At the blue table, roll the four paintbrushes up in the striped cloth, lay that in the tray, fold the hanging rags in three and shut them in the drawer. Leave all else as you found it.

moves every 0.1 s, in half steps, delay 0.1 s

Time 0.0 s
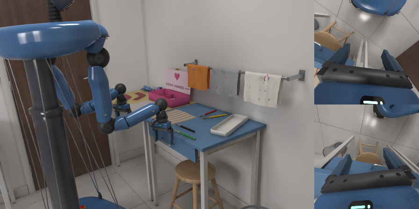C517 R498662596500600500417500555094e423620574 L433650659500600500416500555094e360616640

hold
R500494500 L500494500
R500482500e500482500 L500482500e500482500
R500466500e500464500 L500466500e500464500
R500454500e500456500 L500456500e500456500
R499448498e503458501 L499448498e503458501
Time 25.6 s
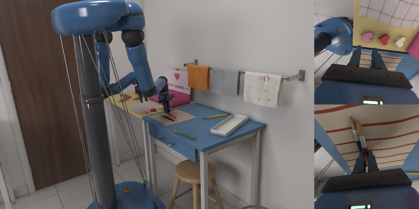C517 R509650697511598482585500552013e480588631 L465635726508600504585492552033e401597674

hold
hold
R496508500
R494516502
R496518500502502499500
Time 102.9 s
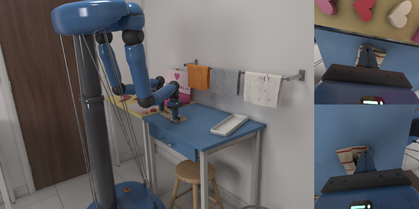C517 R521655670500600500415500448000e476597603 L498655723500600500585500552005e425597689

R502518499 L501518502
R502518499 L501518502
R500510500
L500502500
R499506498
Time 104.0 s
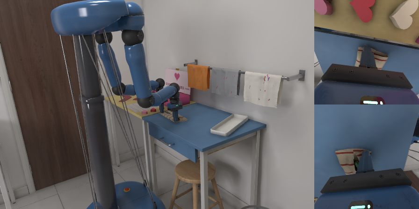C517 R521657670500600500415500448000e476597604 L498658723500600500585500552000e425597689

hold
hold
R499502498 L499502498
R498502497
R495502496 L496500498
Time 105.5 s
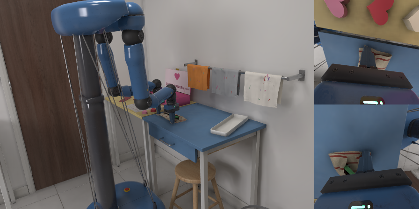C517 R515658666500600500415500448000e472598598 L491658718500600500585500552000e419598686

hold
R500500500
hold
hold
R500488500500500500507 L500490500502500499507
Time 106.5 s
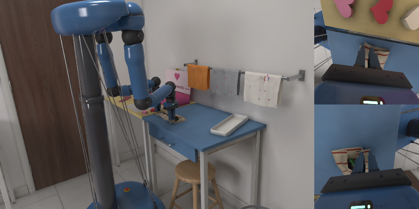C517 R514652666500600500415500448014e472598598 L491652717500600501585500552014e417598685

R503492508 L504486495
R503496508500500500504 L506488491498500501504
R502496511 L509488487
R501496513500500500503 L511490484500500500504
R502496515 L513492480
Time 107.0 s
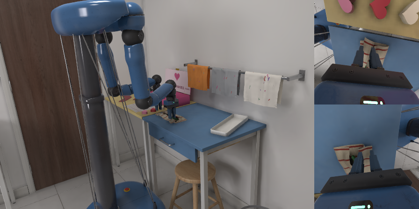C517 R515651669500600499415500448024e474597601 L493649714500600500586500552025e419598686

R501498516500500500504 L515494479500500500503
R501500516 L517496478
R502498518 L518496477
R500498512 L512498485
hold
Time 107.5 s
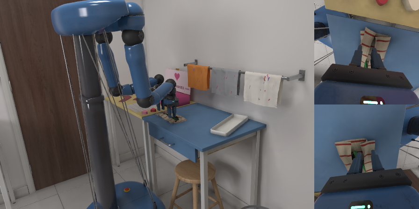C517 R515651673500600499415500448028e475597604 L497648709500600501586500552028e421598686

hold
hold
hold
R488500515500500500494 L490498504500500500503
R473502529 L482498509500500500506
R471502533 L480498513
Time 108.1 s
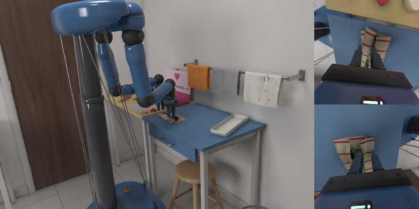C517 R512651676500600499415500448028e475597606 L495648710500600501586500552028e419598685

R473502529 L480496513499500498509
R477504524501500502494 L480498510
R481504519 L480498510500500500503
R487504513502500499494 L481498512
R491506508 L482498509
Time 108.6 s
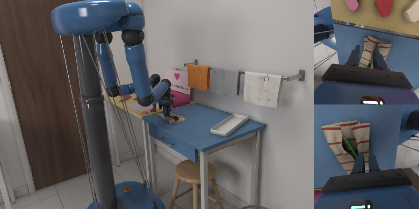C517 R507652682500600500415500448010e475596609 L489647713500600500586500552040e415598684

R495508503500502500497 L489498505
R498510501
R500514500500500500497
R500518500
R499520498
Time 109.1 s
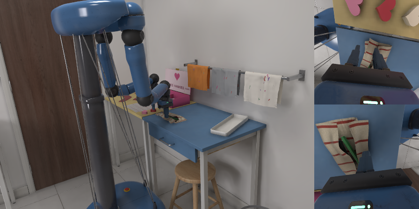C517 R506656683500600500414500449000e475596609 L488647714500600500586500552040e414598684

R499518498
R500510500
R500502500
R500500500
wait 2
R500502500
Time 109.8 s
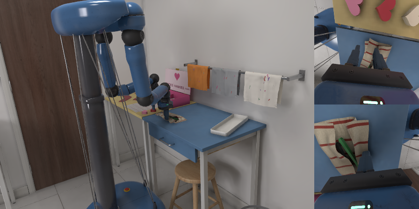C517 R506658683500600500414500449000e475596609 L488647714500600500586500552040e414598684

hold
R500504500
hold
R500504500
hold
R499502498
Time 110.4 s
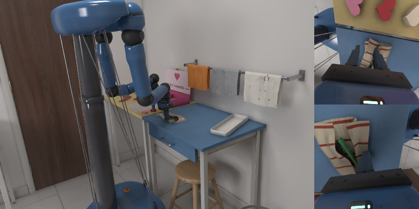C517 R506659683500600500414500449000e475596609 L488647714500600500586500552040e414598684

R497502499
R496502498
R495504496
R492504495
R491502494
R489502493
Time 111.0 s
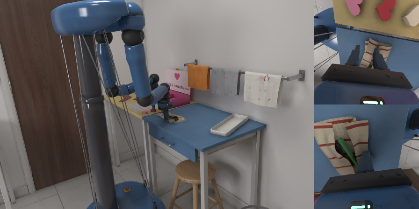C517 R505659682501600500414501448000e475596608 L488647714500600500586500552040e414598684

R487504491
R487504491
R486504490
R484504489
R482504490
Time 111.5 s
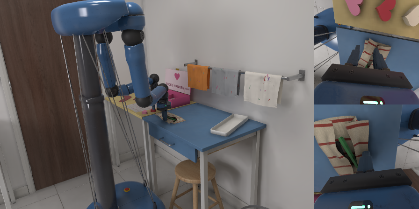C517 R502659680501600500414501449000e473597605 L488647714500600500586500552040e414598684

R481504488501498502500
R481504486
R480504487
R480504487498500501500
R479504485
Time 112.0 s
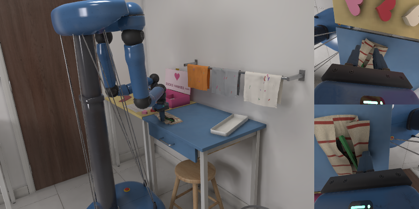C517 R498659678500600501415501448000e472597602 L488647714500600500586500552040e414598684

R480504487
R486504492
R492504495
hold
hold
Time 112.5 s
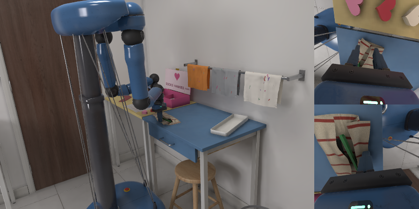C517 R494659676500600501415501448000e470598599 L488647714500600500586500552040e414598684

hold
R500486496498500501507 L500502500498498501497
R501470494498500501510 L499506498498498501496
R503468498 L499508498499500503500
R504476495498502501516 L501508497
R509488492 L502508499498500501500
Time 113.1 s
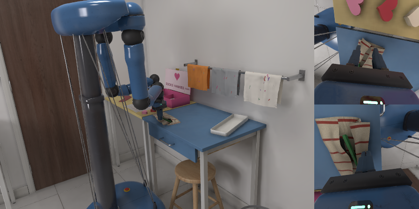C517 R494654675500600500415500448009e470598599 L488648714499600499585501552036e415598684

R513496487500500500506 L500508500498500501496
R517500482 L500508500499500503500
R519500478500500500505 L499510498499500503500
R520500476 L499510498
R518502477500500500506 L500510500
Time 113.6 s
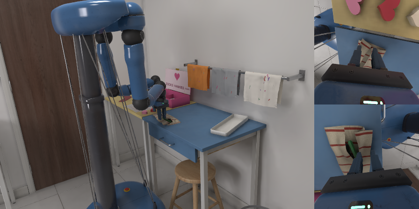C517 R499653671499600500414499448027e470598596 L488651713497600498585504552032e416598685

R515502483 L500510500
R511502488 L500510500
R506504491 L500512500498500501500
R502508496 L500512500
R500514500 L500512500
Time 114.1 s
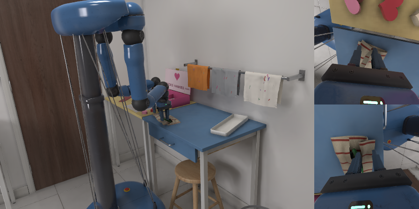C517 R502653667499600500414499448033e469598594 L488654713497600498585504552032e416598685

R500516500 L500512500
R499518498 L500514500
R501520497 L500514500
hold
R500504500
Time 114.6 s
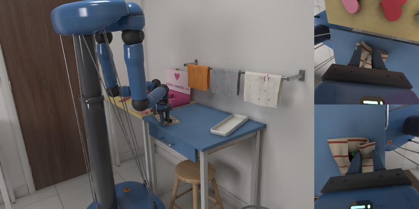C517 R502658666499600500414499448033e469598594 L488658713497600497585504552032e416598685

hold
hold
hold
R500500500 L500502500
R500504500 L500504500
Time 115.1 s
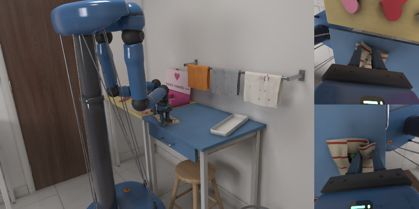C517 R502659666499600500414499448033e469598594 L488658713497600497585504552032e416598685

L500506500
R500502500
R500504500
L500504500
R500504500
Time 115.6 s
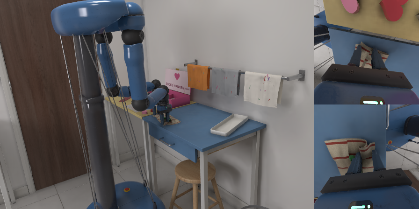C517 R502659667499600500414499448033e469598594 L488658713497600497585504552032e416598685

R500504500500500500506 L500504500500500500506
R500506500 L500506500
R502506499500500500512 L501504502500500500512
R502506499 L503506501
R503506501500500500506 L506506501502500499516
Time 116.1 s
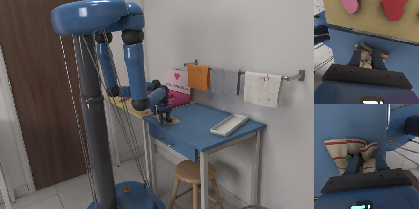C517 R502659667499600500414500448045e469598594 L488659713497600497585505552042e416598685

R506506501 L507504503
R507506503498500501506 L508504505500500500507
R510506505 L509506506
R510506505500500500506 L510506505500500500506
R510506505 L510506505
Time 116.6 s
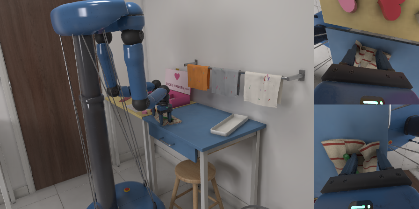C517 R504659668499600500414499448062e470598596 L490659714498600498585503552063e417598685

R511506507500500500506 L510504505501500502507
R511508507 L510502508
R510508505500500500506 L510504508500500500506
R510506505 L510506505
R510506505500498500506 L510506505500500500506
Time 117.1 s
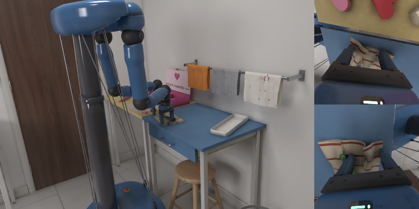C517 R506659669500600500414500448074e471598598 L492659716498600499585502552075e420598686

R510506505 L510506505
R510506505500500500506 L509506506499500503507
R508506505 L508506505
R507508503500500500506 L507508503500500500506
R507508503 L504508502
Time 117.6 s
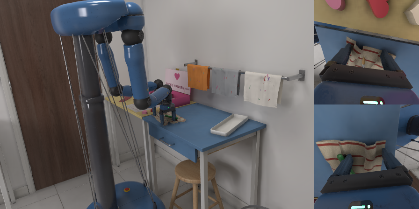C517 R508659670500600500415500448092e472598600 L494659717499600499585501552094e421597687

R504506502 L501506502
R504504502
hold
L501506502
hold
